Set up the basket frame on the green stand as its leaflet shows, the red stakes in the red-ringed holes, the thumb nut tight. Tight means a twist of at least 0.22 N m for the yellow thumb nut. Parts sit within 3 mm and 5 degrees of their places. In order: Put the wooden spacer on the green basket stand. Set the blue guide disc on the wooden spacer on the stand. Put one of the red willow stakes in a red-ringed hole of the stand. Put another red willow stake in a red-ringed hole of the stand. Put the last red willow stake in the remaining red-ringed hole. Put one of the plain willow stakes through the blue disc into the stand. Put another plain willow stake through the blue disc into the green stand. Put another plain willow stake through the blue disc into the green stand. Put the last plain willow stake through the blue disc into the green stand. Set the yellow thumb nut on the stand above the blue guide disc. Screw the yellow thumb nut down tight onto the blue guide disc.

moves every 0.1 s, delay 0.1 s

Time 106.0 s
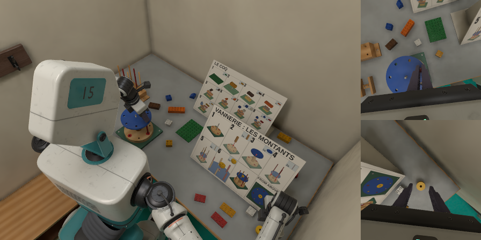C550 R576748318500600500486500401056e527687261 L457721435521596517564500423007e373662452

hold
hold
hold
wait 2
L500495500
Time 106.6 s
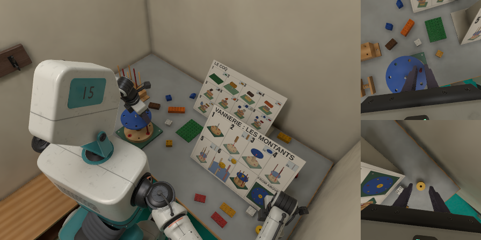C550 R576748318500600500486500401056e527687261 L457721435521596517564500423025e373662452

L500488500
L500477500
L501465500
L499461506500498500500
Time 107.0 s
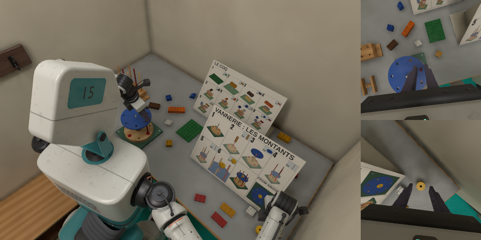C550 R576748318500600500486500401056e527687261 L457716435521596517564500423025e373660451

L495468518500495501500
L490478534499491501500
L486485550500486500500e485498498
L483491559500483500500e485500499
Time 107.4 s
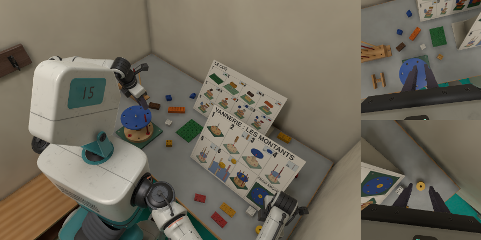C550 R576748318500600500486500401056e527687261 L455702443519596518569500428025e371655449

L482494562500483501500
L482497563500482501500
L482500563501482501500
L481503563501482500500
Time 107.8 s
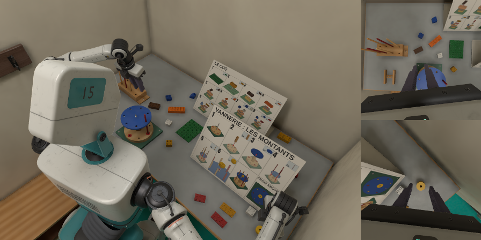C550 R576748318500600500486500401056e527687261 L447699470513597521586500448025e367656449

L482505563501482500500
L482506563501482501500
L483508563501482501500
L483511560501483500500
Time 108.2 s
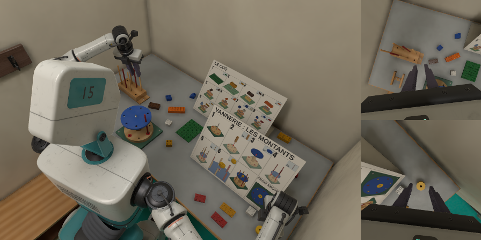C550 R576748318500600500486500401056e527687261 L439700497506597523596500473025e371659450

L484514556501485500500
L488519543501488501500
L494524526502493501500
L498528512502497500500
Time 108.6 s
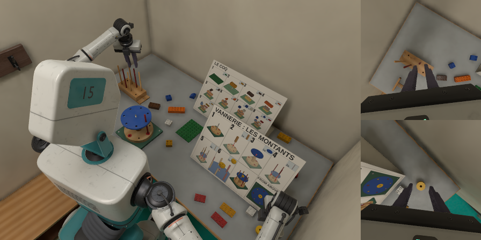C550 R576748318500600500486500401056e527687261 L432706520501597523600500495025e383662451

L499531504
L500528501
L501523500
L501515499
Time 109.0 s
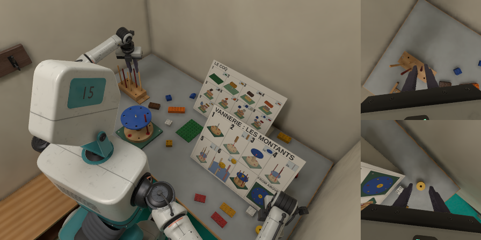C550 R576748318500600500486500401056e527687261 L431719523500597524600501498025e381668453

hold
hold
hold
L500500500
L500500500500500500476
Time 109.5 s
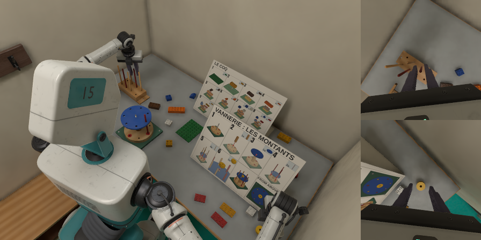C550 R576748318500600500486500401056e527687261 L431723523500597524600501498025e379670454

hold
hold
hold
hold
hold
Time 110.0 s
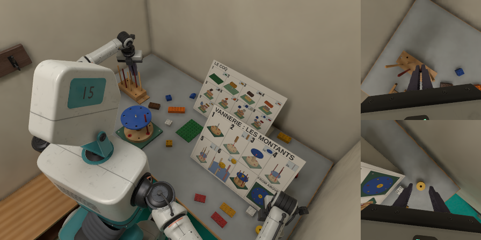C550 R576748318500600500486500401056e527687261 L431723523500597524600501498007e379670454

L500499500
L500492500
L500482501
L501466501
L501453499
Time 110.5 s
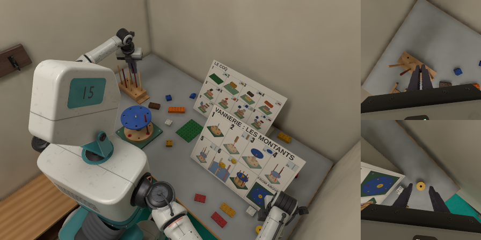C550 R576748318500600500486500401056e527687261 L431717523500597524600500498007e380668453

L501449490501502500500
L501453479501504501500
L500461465500507501500
L501469453499510500500
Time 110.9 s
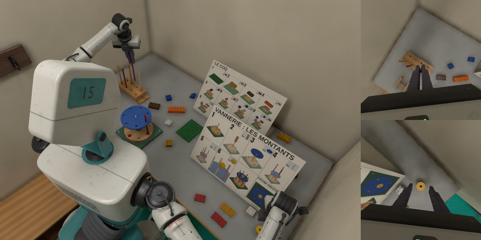C550 R576748318500600500486500401056e527687261 L432696517501597525600501494007e383658450

L500476445499512499500e461486494
L501480439499513500500
L501484435499514500500e469488491
L501488434499514500500e472487489
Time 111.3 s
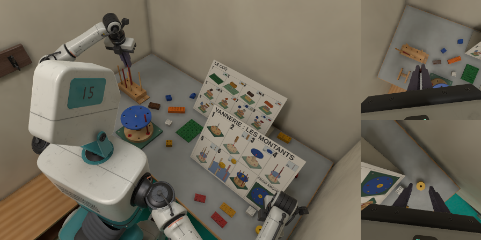C550 R576748318500600500486500401056e527687261 L432686492506596526597501475007e367652447

L501493434499514500500e477490490
L502495434498514500500e483494493
L501497433498514500500e488495494
L501498433499513500500e491494493
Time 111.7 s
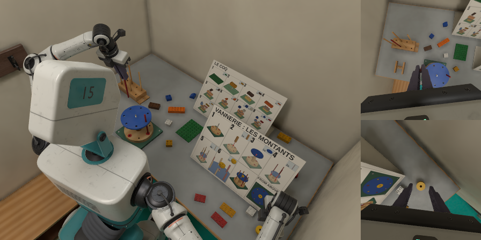C550 R576748318500600500486500401056e527687261 L433682463511596525589501455007e357648443

L501498437499511500500e496492493
L502498442498509500500e501490494
L502498456498506500500e503491495
L501498472e503493496
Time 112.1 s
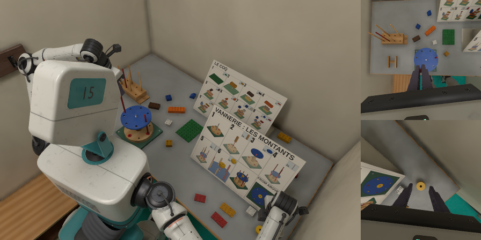C550 R576748318500600500486500401056e527687261 L433681438515596523582501442007e355644440

L501499486498501500500
hold
L500500499
hold
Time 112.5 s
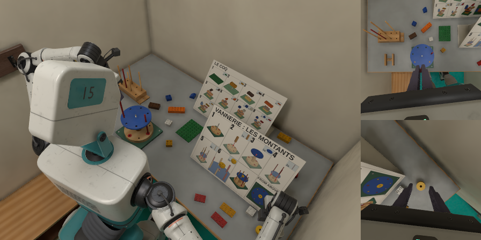C550 R576748318500600500486500401056e527687261 L433681432515596521581500441007e355642439

hold
hold
L501509500
L501519501
L501523501
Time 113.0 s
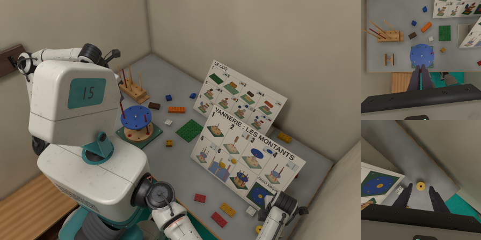C550 R576748318500600500486500401056e527687261 L433683432516596521581500441007e355643439

L501521501500500499500
L500517500
L500515500
L500518500e498504502
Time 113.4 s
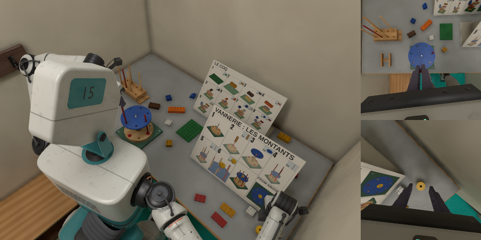C550 R576748318500600500486500401056e527687261 L433692432516596522581500441007e354647442

L500525500e497506503
L499536500e497513506
L500544499e498516508
L500538499500500500500
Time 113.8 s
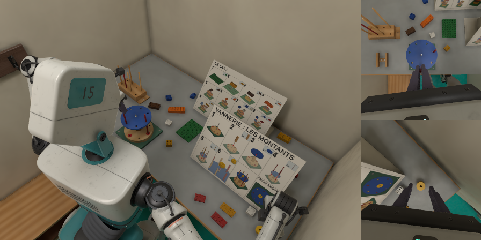C550 R576748318500600500486500401056e527687261 L433705432516596522581500441007e353650443

L499527500
L500520500
L500517500
L500515500
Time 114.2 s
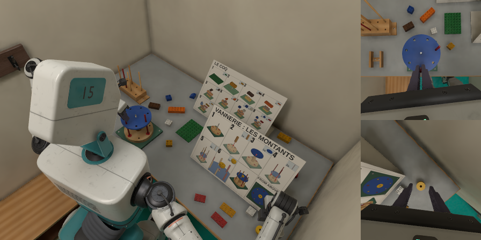C550 R576748318500600500486500401056e527687261 L433717432516596522581500441007e353655446

L500513500
L500507500
L500502499
hold
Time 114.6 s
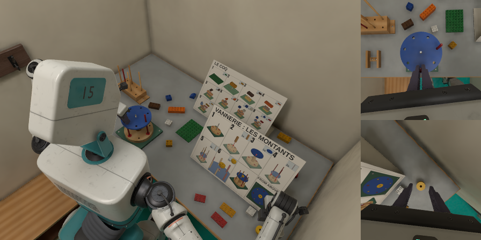C550 R576748318500600500486500401056e527687261 L433721432516596522581500441007e353658447

hold
L500500500500500500518
hold
hold
hold
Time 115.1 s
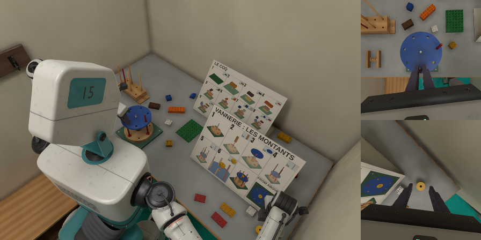C550 R576748318500600500486500401056e527687261 L433721432516596522581500441023e353658447

L500499500
L500492500
L500483501
L500469501
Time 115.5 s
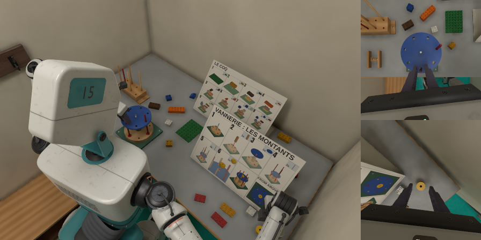C550 R576748318500600500486500401056e527687261 L433719432516596522581500441025e353657447

L499457503500499501500e500482491
L496457514499497505500e504482492
L492464529497493509500e509486495
L489474544496490512500e513491499
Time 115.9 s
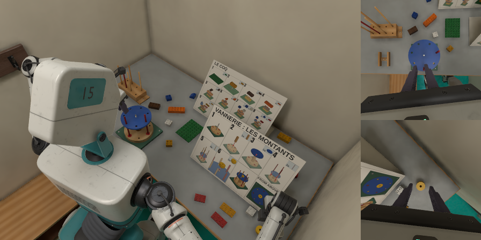C550 R576748318500600500486500401056e527687261 L432704435513597522582502443025e353651444

L486481555496488513500e513487496
L485488561496487511500e512479490
L485492563497487508500e514482492
L486496564498488505500e517491498
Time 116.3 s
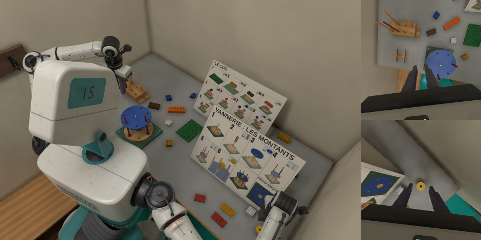C550 R576748318500600500486500401056e527687261 L426694461491599514590514459025e359645442

L487500564498488503500e520497501
L488503565500488501500e521504505
L489506565501489498500e522511510
L489511565503490496500e521516511
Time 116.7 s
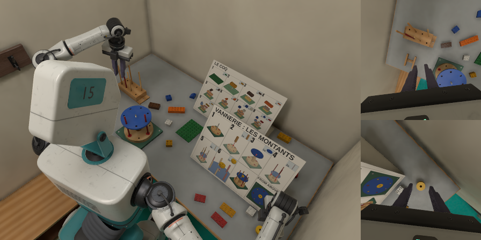C550 R576748318500600500486500401056e527687261 L421693488486599508596515475025e368643442

L490516565504491494500e521520511
L491522562506492492500
L492528555507493491500
L495534538506495493500
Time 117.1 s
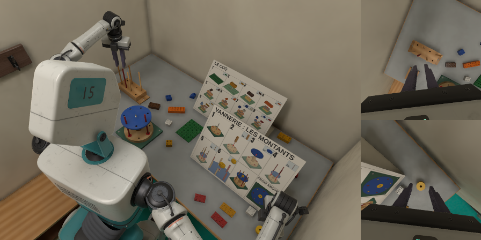C550 R576748318500600500486500401056e527687261 L417701514496599510599505488025e377651447

L498536520504498496500
L499535508503499499500
L499533502
L500527500
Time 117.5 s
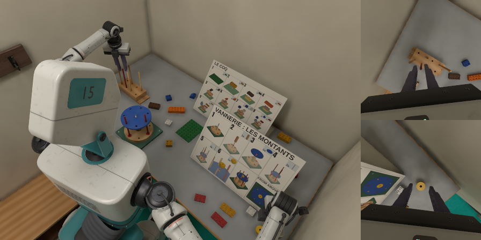C550 R576748318500600500486500401056e527687261 L416716522500599515600501492025e374659451

L500520500
L500510500
L500504500
hold
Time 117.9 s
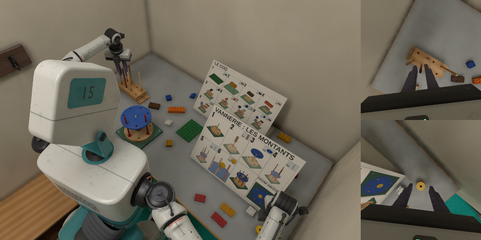C550 R576748318500600500486500401056e527687261 L416723522500599515600501492025e371662452

hold
L500500500500500500475
hold
hold
hold
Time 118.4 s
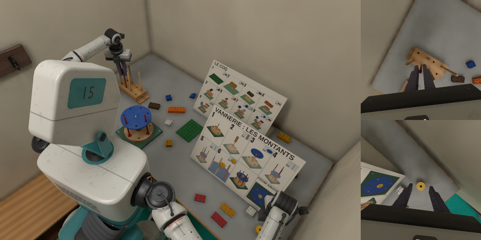C550 R576748318500600500486500401056e527687261 L416723522500599515600501492008e371662452

hold
hold
L500498500
L500492500
L500484500
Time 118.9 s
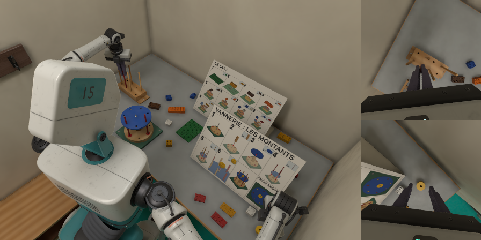C550 R576748318500600500486500401056e527687261 L416722522500599515600501492007e371662452

L501469501
L501456500
L502451494500502500500
L504453487500504500500
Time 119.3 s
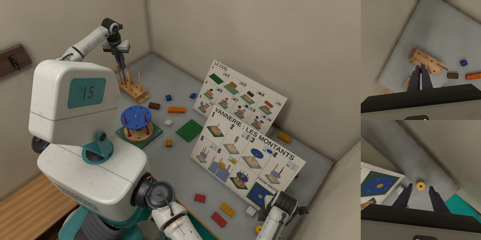C550 R576748318500600500486500401056e527687261 L416707522501599515600500492007e375658450

L508461473500507500500
L512470459500511500500
L513477450500513500500
L515483444500514500500
